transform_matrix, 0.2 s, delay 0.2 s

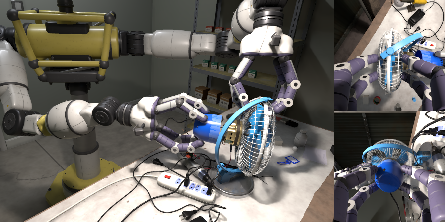R 752 522 915, 40 92 -2, 0 -2 -100, 63, tips 30 -44 234, 29 45 234, -29 45 234, -29 -45 234. L 798 695 1004, 33 -8 -94, -35 -94 -5, 61, tips 30 44 234, 29 -42 233, -29 -42 233, -29 46 234. Camera 1392 281 1273, -89 18 -41, 17 98 5
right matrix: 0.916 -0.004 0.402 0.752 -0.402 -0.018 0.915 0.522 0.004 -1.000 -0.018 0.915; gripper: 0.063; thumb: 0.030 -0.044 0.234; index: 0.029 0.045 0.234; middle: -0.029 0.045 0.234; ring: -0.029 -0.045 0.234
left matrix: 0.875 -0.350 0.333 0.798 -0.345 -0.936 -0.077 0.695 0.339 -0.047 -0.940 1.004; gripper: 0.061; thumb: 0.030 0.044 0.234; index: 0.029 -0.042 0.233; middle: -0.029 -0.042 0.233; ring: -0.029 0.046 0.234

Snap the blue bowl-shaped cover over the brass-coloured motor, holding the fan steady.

right matrix: 0.918 -0.003 0.397 0.760 -0.397 -0.020 0.918 0.540 0.005 -1.000 -0.020 0.914; gripper: 0.048; thumb: 0.030 -0.017 0.225; index: 0.029 0.007 0.221; middle: -0.029 0.006 0.221; ring: -0.029 -0.006 0.221
left matrix: 0.876 -0.348 0.334 0.798 -0.343 -0.936 -0.075 0.697 0.339 -0.048 -0.940 0.999; gripper: 0.046; thumb: 0.030 0.019 0.225; index: 0.029 -0.008 0.222; middle: -0.029 -0.008 0.222; ring: -0.029 0.008 0.221
